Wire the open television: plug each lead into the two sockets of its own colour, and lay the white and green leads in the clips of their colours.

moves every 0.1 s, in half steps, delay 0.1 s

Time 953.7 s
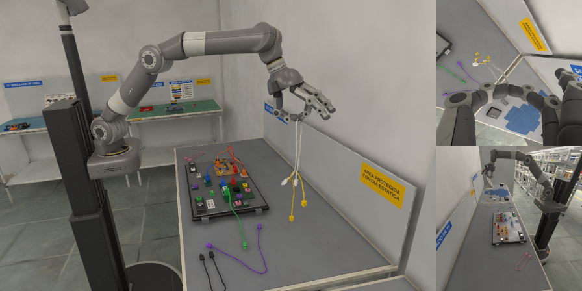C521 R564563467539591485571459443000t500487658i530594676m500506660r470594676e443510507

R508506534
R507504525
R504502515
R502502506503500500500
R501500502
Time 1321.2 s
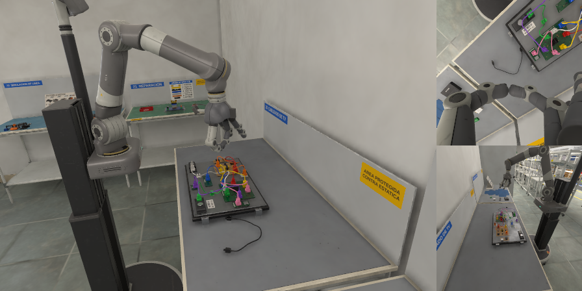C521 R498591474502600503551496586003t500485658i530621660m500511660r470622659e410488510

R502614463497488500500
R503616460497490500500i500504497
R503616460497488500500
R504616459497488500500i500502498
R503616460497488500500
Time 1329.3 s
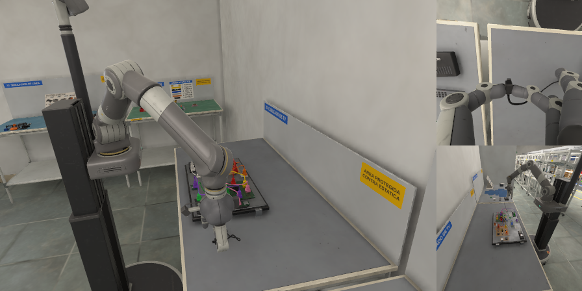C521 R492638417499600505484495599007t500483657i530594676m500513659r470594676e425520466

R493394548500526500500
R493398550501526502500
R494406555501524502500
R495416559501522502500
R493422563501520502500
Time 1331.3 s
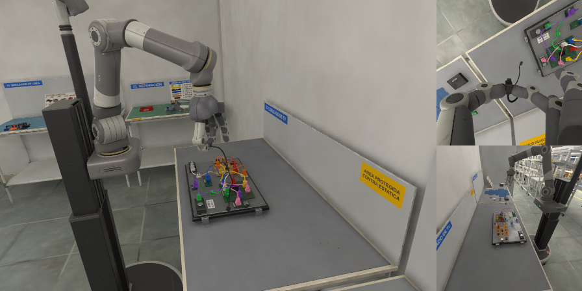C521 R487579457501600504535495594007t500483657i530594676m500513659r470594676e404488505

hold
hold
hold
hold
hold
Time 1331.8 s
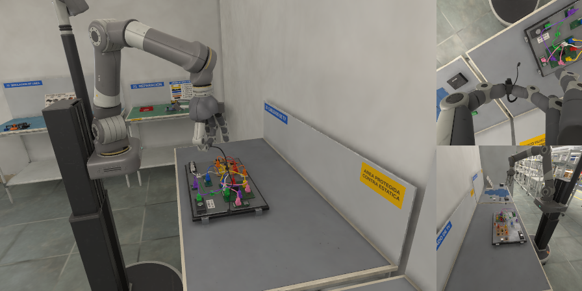C521 R487579457501600504535495594007t500483657i530594676m500513659r470594676e404488505

hold
hold
hold
R500498500
hold
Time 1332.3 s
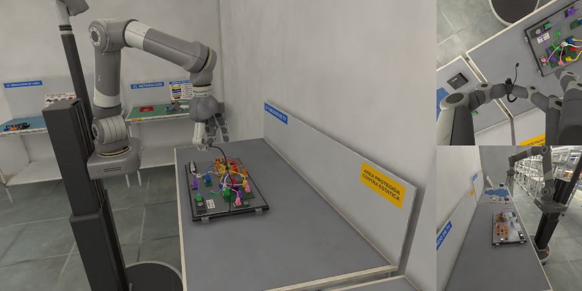C521 R487579457501600504535495594007t500483657i530594676m500513659r470594676e404488505

hold
hold
hold
hold
hold
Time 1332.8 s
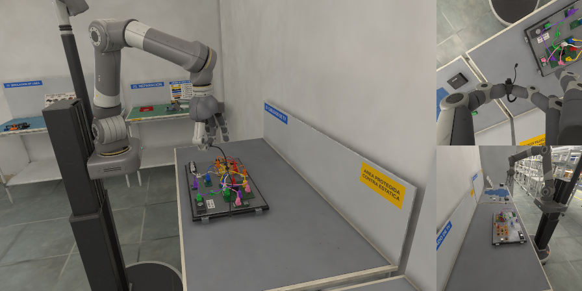C521 R487579457501600504535495594007t500483657i530594676m500513659r470594676e404488505

hold
hold
hold
hold
hold
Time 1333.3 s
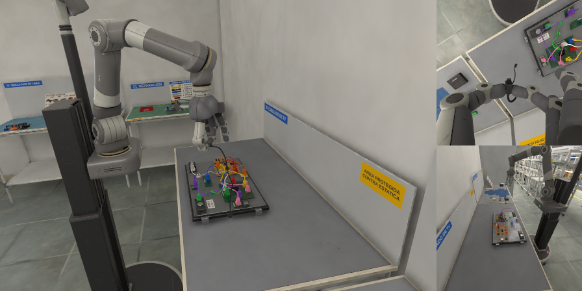C521 R487579457501600504535495594007t500483657i530594676m500513659r470594676e404488505

hold
hold
hold
hold
hold
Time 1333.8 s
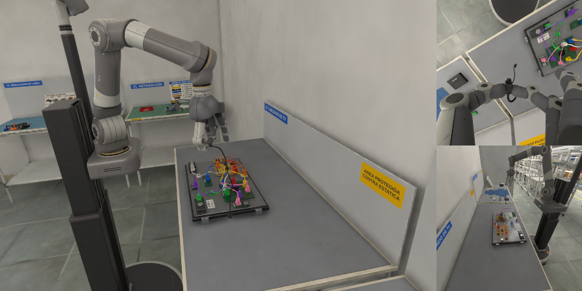C521 R487579457501600504535495594007t500483657i530594676m500513659r470594676e404488505

hold
hold
R495486529
R489472561
R484462588
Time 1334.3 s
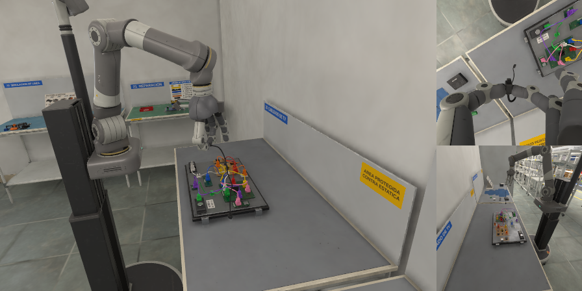C521 R487578459501600505535495593007t500483657i530594676m500513659r470594676e403487506

R480460600500502500500
R480466606
R479472614
R477482623
R477490628
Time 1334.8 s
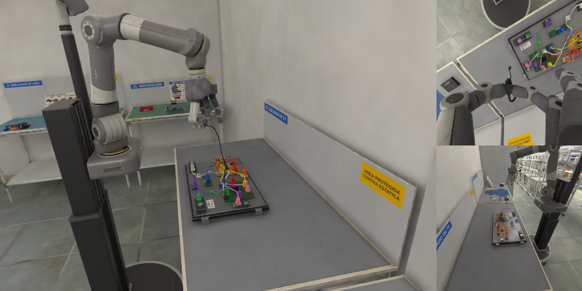C521 R482569487502600504536496593007t500483657i530594676m500513659r470594676e390482522

R478494630503502500500
R476496631
R476498631
R476498631
R478500630501502502500e474502525
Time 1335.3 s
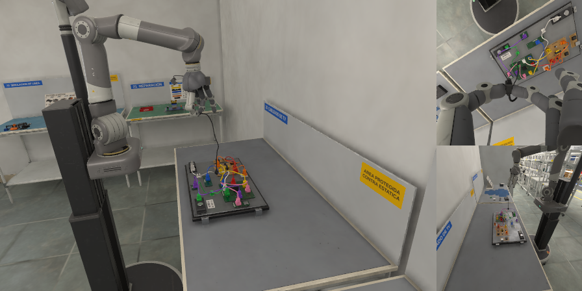C521 R475567524502600504537495593007t500483657i530594676m500513659r470594676e377481533

R478502630
R479506631
R479508631503500500500
R481510630
R481510630
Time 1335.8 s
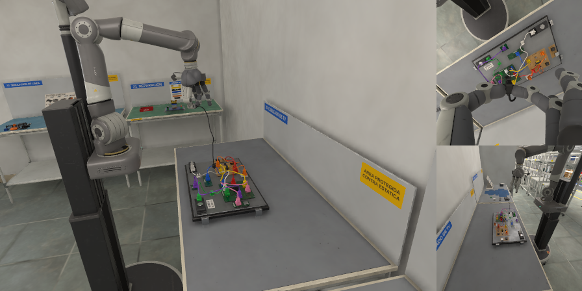C521 R469568560502600503538496592007t500483657i530594676m500513659r470594676e373482537

R479508631503502500500
R481510630
R484512628
R487514625
R489516618503500498500e604516494
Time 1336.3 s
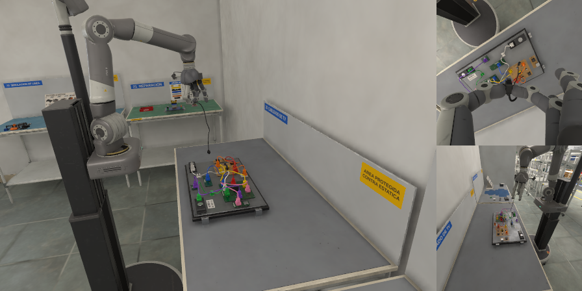C521 R463571596501600503539496592007t500483657i530594676m500513659r470594676e387482534

R493520613e606524507
R495522609
R497526608503500500500
R497526605503502500500
R497526602
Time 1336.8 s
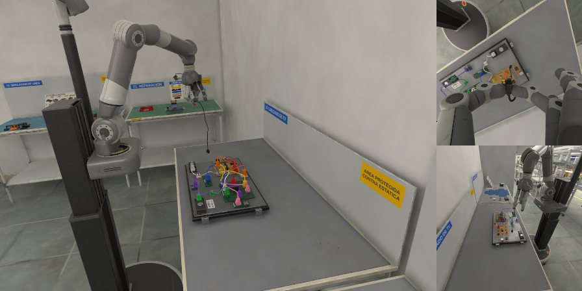C521 R460577628501600504539496592007t500483657i530594676m500513659r470594676e415489539

R498528600
R500530596
R501534584
R503536570
R503538558
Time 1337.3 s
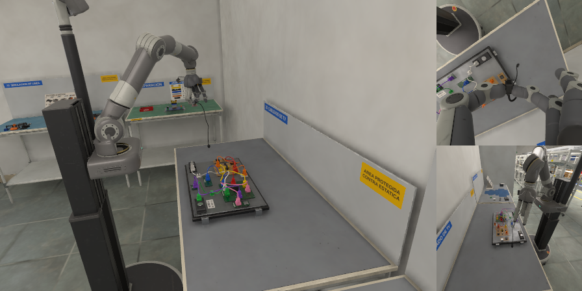C521 R459585654501600504540496592007t500483657i530594676m500513659r470594676e429501558

R506542551
R505544546e522538539
R505542544
R503538540
R503532533
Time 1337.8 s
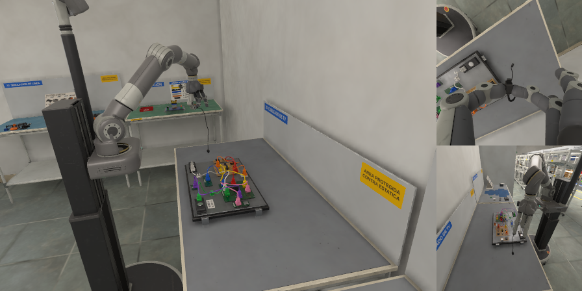C521 R459596669501600504540496592007t500483657i530594676m500513659r470594676e434512571

R500522523
R501512514
R501506504
hold
hold
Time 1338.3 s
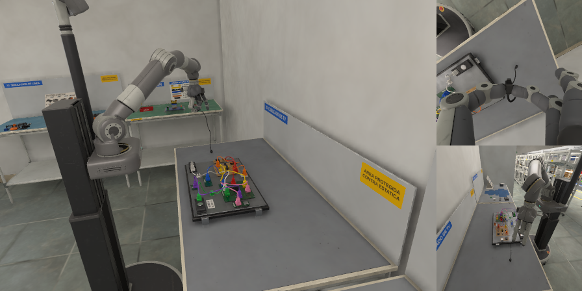C521 R459602675502600504540495592007t500483657i530594676m500513659r470594676e435517577

hold
hold
hold
hold
hold
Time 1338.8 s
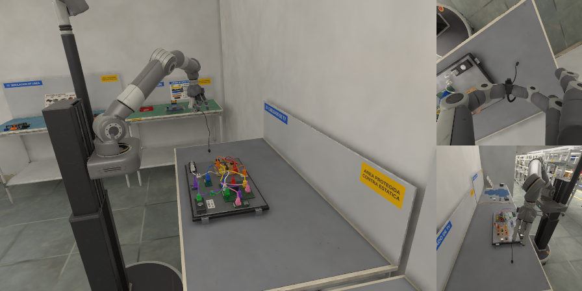C521 R459602675502600505540495592007t500483657i530594676m500513659r470594676e435517577

hold
hold
hold
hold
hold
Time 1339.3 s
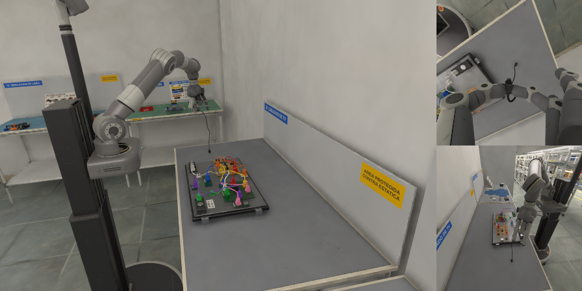C521 R459602675502600505540495592007t500483657i530594676m500513659r470594676e435517577

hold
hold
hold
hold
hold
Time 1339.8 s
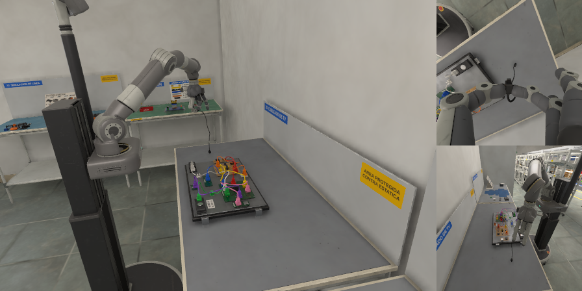C521 R459602675502600505540495592007t500483657i530594676m500513659r470594676e435517577

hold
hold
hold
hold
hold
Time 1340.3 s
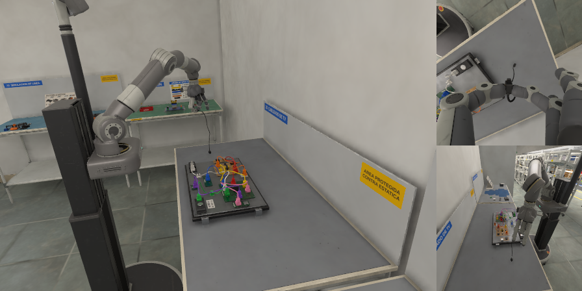C521 R459602675502600505540495592007t500483657i530594676m500513659r470594676e435517577

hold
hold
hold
R504508512
R510518523
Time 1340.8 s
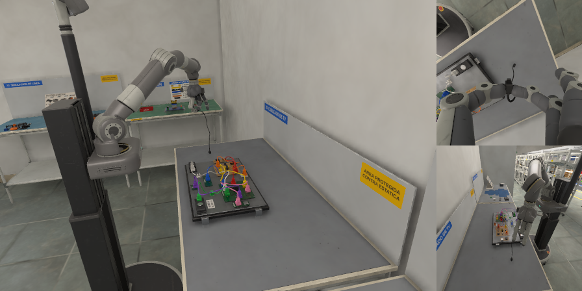C521 R459602675502600505540495592007t500483657i530594676m500513659r470594676e435517577

R511524532
R509528528
R500530510502502499500
R493530488502504499500
R482532463502504499500
